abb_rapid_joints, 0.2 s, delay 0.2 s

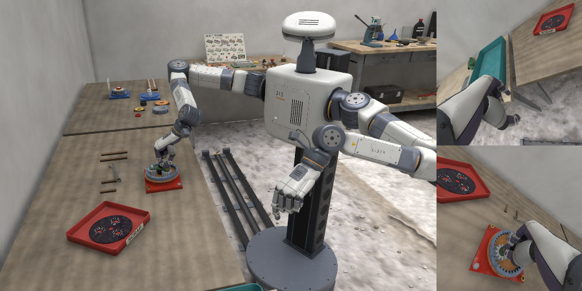R joints 102 56 -115 122 -128 85 -70, 512 -280 84, 1 0 -100, 78 -62 0, 0, tips 15 40 123, 17 52 124, 7 44 67, -10 41 59, -22 41 54. L joints 63 71 -54 126 65 -75 42, 494 277 163, 0 0 -100, -99 17 0, 32, tips 15 -14 124, 15 -79 126, 6 -43 74, -9 -40 66, -21 -39 60. Torso joints 610. Base. Camera 1109 682 705, -61 -67 -44, -74 67 -1
T_ROB_R: MoveAbsJ [102.4,56.2,-114.8,122.0,-127.9,84.7,-69.9], vmax, fine, tool0;
T_ROB_R: g_MoveTo 0.0;
T_ROB_R: Set_thumb [14.8,40.0,123.2];
T_ROB_R: Set_index [16.9,51.9,124.1];
T_ROB_R: Set_middle [6.8,43.9,66.8];
T_ROB_R: Set_ring [-10.3,41.2,59.3];
T_ROB_R: Set_little [-21.6,40.7,53.9];
T_ROB_L: MoveAbsJ [63.4,71.3,-54.3,125.9,64.8,-75.4,42.3], vmax, fine, tool0;
T_ROB_L: g_MoveTo 31.9;
T_ROB_L: Set_thumb [14.6,-14.3,124.4];
T_ROB_L: Set_index [15.0,-79.2,125.6];
T_ROB_L: Set_middle [6.0,-43.2,74.0];
T_ROB_L: Set_ring [-9.5,-40.2,65.8];
T_ROB_L: Set_little [-21.1,-38.9,59.8];
Set_torso [609.8];
Set_base [0.0,0.0,0.0];

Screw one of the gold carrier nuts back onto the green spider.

T_ROB_R: MoveAbsJ [100.6,40.3,-114.1,103.7,-101.5,105.0,-25.6], vmax, fine, tool0;
T_ROB_R: Set_thumb [15.7,42.0,123.5];
T_ROB_R: Set_index [16.8,50.7,124.2];
T_ROB_R: Set_middle [6.8,44.0,67.4];
T_ROB_R: Set_ring [-10.6,41.3,59.6];
T_ROB_R: Set_little [-21.1,40.8,54.1];
T_ROB_L: MoveAbsJ [63.6,71.0,-54.2,125.5,64.9,-75.6,42.2], vmax, fine, tool0;
T_ROB_L: g_MoveTo 32.1;
T_ROB_L: Set_thumb [14.8,-13.8,124.9];
T_ROB_L: Set_index [15.0,-79.4,125.7];
T_ROB_L: Set_middle [6.0,-43.3,74.0];
T_ROB_L: Set_ring [-9.5,-40.4,65.7];
T_ROB_L: Set_little [-20.9,-38.9,59.9];
Set_torso [608.4];
Set_base [-0.1,0.0,0.0];
